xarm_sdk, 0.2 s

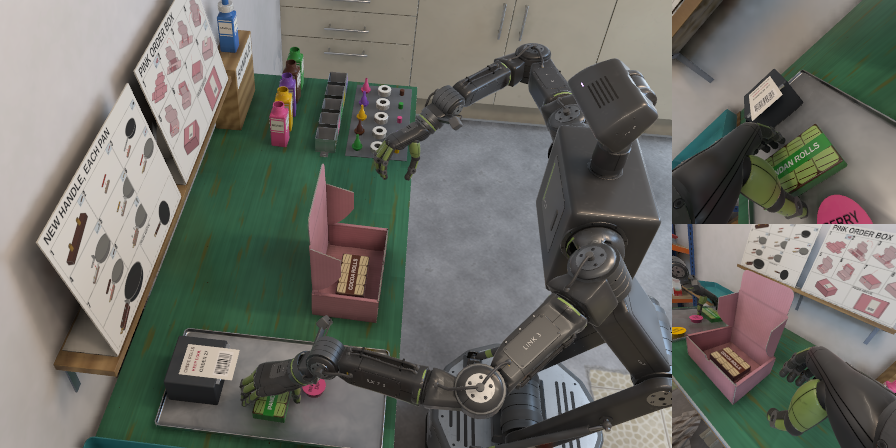R 437 -212 979, 10 40 -91, 93 30 23, 48, tips 15 15 124, 21 78 125, 4 79 125, -13 79 121, -28 81 109. L 655 359 826, 6 1 -100, -100 4 -6, 88, tips 15 5 125, 21 -98 125, 4 -98 125, -13 -99 121, -28 -99 105. Base. Camera 452 1118 2160, 7 -69 -72, -99 -12 2
right.set_servo_cartesian([437.1, -211.5, 979.0, 165.7, -19.8, 112.7])
right.set_gripper_position(424)
right.move_thumb(15.0, 15.5, 124.3)
right.move_index(21.0, 78.2, 125.2)
right.move_middle(3.7, 78.6, 125.3)
right.move_ring(-12.9, 79.1, 121.2)
right.move_little(-27.8, 81.0, 109.1)
left.set_servo_cartesian([655.5, 359.2, 826.2, -176.5, 0.8, -92.3])
left.set_gripper_position(782)
left.move_thumb(15.1, 5.0, 124.6)
left.move_index(21.3, -98.4, 125.5)
left.move_middle(3.8, -98.3, 125.3)
left.move_ring(-12.8, -98.8, 121.5)
left.move_little(-28.1, -98.9, 105.2)
base.move(0.0, 0.0, 0.0)

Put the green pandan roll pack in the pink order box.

right.set_servo_cartesian([437.2, -211.5, 978.9, 165.7, -19.8, 112.7])
right.set_gripper_position(425)
right.move_thumb(14.7, 15.8, 124.5)
right.move_index(21.0, 78.0, 125.2)
right.move_middle(3.7, 78.7, 125.3)
right.move_ring(-12.9, 79.0, 121.2)
right.move_little(-27.8, 80.4, 109.1)
left.set_gripper_position(704)
left.move_thumb(15.1, 1.0, 124.6)
left.move_index(21.3, -93.4, 125.5)
left.move_middle(3.7, -93.3, 125.3)
left.move_ring(-12.8, -93.8, 121.5)
left.move_little(-28.1, -94.9, 107.2)
base.move(0.0, 0.1, 0.0)
